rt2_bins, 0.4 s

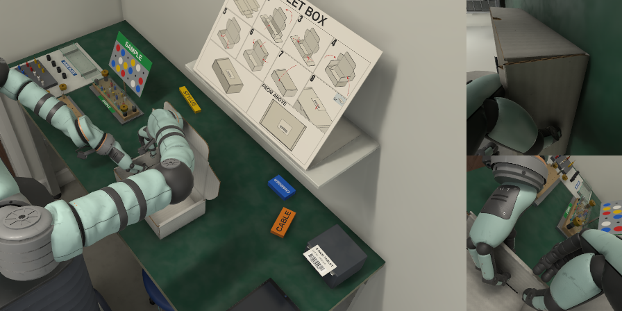R 479 86 96, 1 -6 -100, 5 100 -6, 18, tips 13 23 104, 17 54 106, 3 55 105. L 454 109 28, 69 0 -72, 0 100 0, 5, tips 13 -32 102, 18 -49 105, 3 -50 105. Base. Camera 11 -763 1216, 45 47 -76, 77 -63 6

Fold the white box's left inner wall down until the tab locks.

0 128 134 122 129 128 129 230 128 131 126 128 123 126 128 124 127 128 128 128 128 128 128 255 128 127 128 128 128 128 129 129 128 128 128 128
